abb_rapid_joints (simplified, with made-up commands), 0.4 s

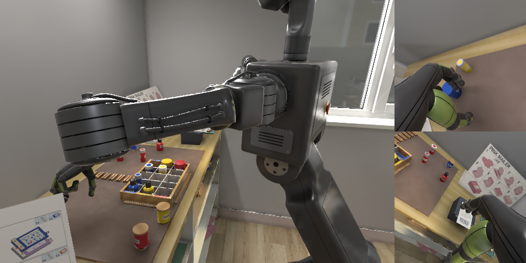R joints 53 84 -41 127 -97 68 -161, 402 -301 1050, -1 -1 -100, 92 40 -1, 96, tips 15 -12 123, 21 106 124, 4 106 125, -13 107 122, -28 104 102. L joints 88 73 -106 110 45 -77 101, 458 432 908, 0 -1 -100, -60 -80 0, 53, tips 15 -13 125, 24 -81 126, 6 -81 125, -10 -40 66, -22 -39 60. Torso joints 441. Base. Camera -159 684 1301, 56 -76 -33, -80 -60 0
T_ROB_R: MoveAbsJ [53.3,83.6,-40.7,127.0,-97.2,67.9,-160.5], v10, fine, tool0;
T_ROB_R: g_MoveTo 96.0;
T_ROB_R: Set_thumb [14.9,-12.0,123.1];
T_ROB_R: Set_index [21.1,105.7,124.2];
T_ROB_R: Set_middle [4.0,106.3,125.3];
T_ROB_R: Set_ring [-12.5,106.7,121.6];
T_ROB_R: Set_little [-28.1,104.4,102.2];
T_ROB_L: MoveAbsJ [88.3,73.2,-106.3,110.4,45.2,-77.2,101.3], v10, fine, tool0;
T_ROB_L: g_MoveTo 52.7;
T_ROB_L: Set_thumb [14.8,-13.0,124.5];
T_ROB_L: Set_index [23.7,-80.6,125.6];
T_ROB_L: Set_middle [6.3,-80.9,125.4];
T_ROB_L: Set_ring [-10.2,-40.0,66.0];
T_ROB_L: Set_little [-21.7,-38.7,59.9];
Set_torso [440.7];
Set_base [0.0,0.0,0.0];

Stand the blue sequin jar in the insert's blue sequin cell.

T_ROB_L: MoveAbsJ [86.2,74.3,-104.0,99.0,48.5,-79.3,104.6], v200, fine, tool0;
T_ROB_L: g_MoveTo 53.0;
T_ROB_L: Set_thumb [14.7,-12.9,124.5];
T_ROB_L: Set_index [23.7,-80.8,125.6];
T_ROB_L: Set_middle [6.2,-81.0,125.4];
T_ROB_L: Set_ring [-10.3,-40.0,65.9];
T_ROB_L: Set_little [-21.4,-38.7,60.0];
